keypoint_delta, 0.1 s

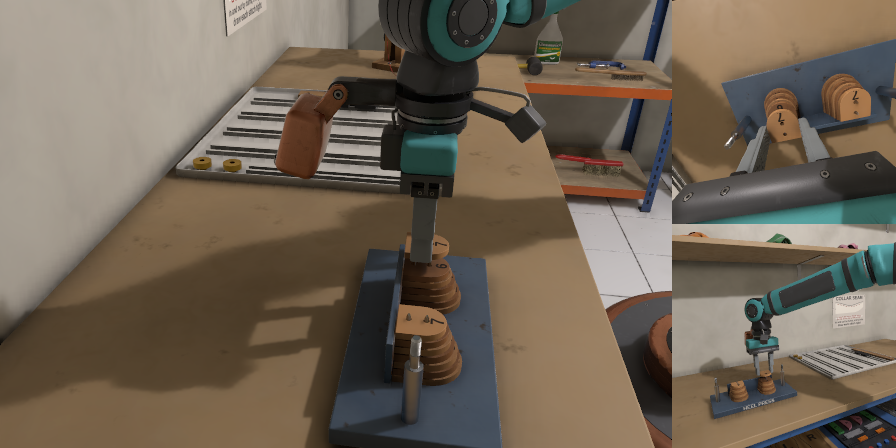R 90 318 549, 0 100 0, -16 0 -99, 41. Camera 1213, 0 48 87, 100 -1 0

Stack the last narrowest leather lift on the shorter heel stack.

R500504500498499491501499508
